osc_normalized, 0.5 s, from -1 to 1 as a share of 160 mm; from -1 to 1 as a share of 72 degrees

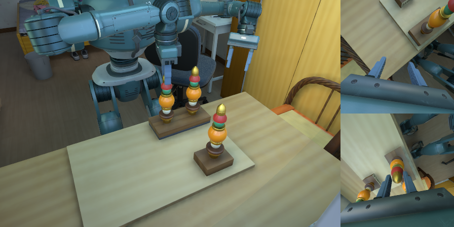R 337 33 1014, 0 0 -100, -97 25 0, 32. L 306 357 968, 27 -32 -91, -77 -64 0, 60. Base. Camera 958 -255 1404, -71 34 -62, 44 90 0

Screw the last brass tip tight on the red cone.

[0.001, -0.002, 0.001, 0.001, 0.001, 0.031, 0.42, 0.000, 0.000, 0.000, 0.000, 0.000, 0.000, -0.09, 0.000, 0.000, 0.000]
